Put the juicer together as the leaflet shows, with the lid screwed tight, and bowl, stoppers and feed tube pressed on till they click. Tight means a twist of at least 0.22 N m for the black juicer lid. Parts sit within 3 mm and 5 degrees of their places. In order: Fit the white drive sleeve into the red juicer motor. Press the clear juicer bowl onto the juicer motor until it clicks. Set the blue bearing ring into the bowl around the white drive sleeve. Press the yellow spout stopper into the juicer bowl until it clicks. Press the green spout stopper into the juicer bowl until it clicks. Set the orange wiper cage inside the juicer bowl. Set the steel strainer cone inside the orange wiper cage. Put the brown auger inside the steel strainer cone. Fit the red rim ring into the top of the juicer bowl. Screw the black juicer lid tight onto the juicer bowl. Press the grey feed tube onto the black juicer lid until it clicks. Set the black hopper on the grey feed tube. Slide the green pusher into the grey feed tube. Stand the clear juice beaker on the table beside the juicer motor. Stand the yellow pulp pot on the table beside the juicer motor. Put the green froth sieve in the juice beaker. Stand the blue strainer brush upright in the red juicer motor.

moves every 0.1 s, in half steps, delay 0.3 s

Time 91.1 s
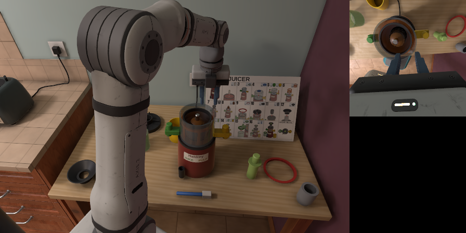C539 R522616407500600501600500490033e481531328

R602570473
R603570481
R606570491
R606570501
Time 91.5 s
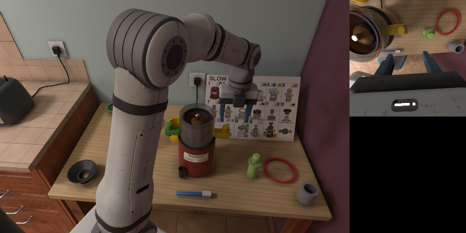C539 R546629397500600501600500490073e490534332

R605570509
R606568518
R602574523
R593582526
